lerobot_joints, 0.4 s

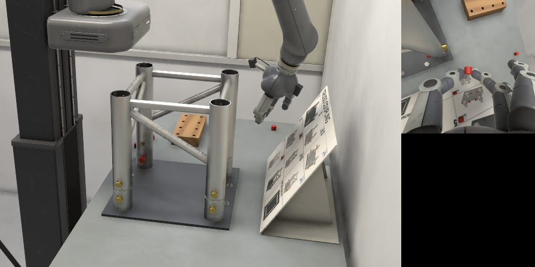R joints 14 56 23 104 -12 44 -77, 503 130 187, -28 31 -91, 40 90 19, 13, tips 0 -19 176, 30 95 176, 0 17 178, -30 95 175. Torso joints 979. Base. Camera 512 -1360 775, -12 91 -41, 99 14 4
{"j1.pos": 13.9, "j2.pos": 56.2, "j3.pos": 22.8, "j4.pos": 104.1, "j5.pos": -11.5, "j6.pos": 44.4, "j7.pos": -77.4, "grip.pos": 8, "thumb_x.pos": 0.0, "thumb_y.pos": -19.4, "thumb_z.pos": 175.8, "index_x.pos": 30.3, "index_y.pos": 95.1, "index_z.pos": 175.7, "middle_x.pos": 0.0, "middle_y.pos": 16.8, "middle_z.pos": 178.0, "ring_x.pos": -30.3, "ring_y.pos": 95.1, "ring_z.pos": 175.5, "t1.pos": 979.2, "forward.pos": 0.0, "left.pos": 0.0, "turn_left.pos": 0.0}

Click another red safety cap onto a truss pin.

{"j1.pos": 20.4, "j2.pos": 60.8, "j3.pos": 19.1, "j4.pos": 95.5, "j5.pos": -15.4, "j6.pos": 66.8, "j7.pos": -83.6, "grip.pos": 0, "thumb_x.pos": 0.0, "thumb_y.pos": -13.4, "thumb_z.pos": 173.8, "index_x.pos": 30.3, "index_y.pos": 95.2, "index_z.pos": 175.6, "middle_x.pos": 0.0, "middle_y.pos": 7.9, "middle_z.pos": 175.0, "ring_x.pos": -30.3, "ring_y.pos": 95.2, "ring_z.pos": 175.4, "t1.pos": 979.1, "forward.pos": 0.1, "left.pos": 0.0, "turn_left.pos": 0.0}
